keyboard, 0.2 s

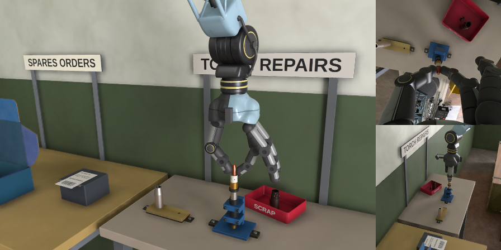R 101 287 706, 1 100 0, 95 -1 -32, 4, tips 0 -14 175, 30 95 176, 0 13 178, -30 95 176. Camera 456, -1 25 97, 100 3 0

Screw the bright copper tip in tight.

> r1 s1 e1 x4 thumb 0 -13 8 middle 0 21 16
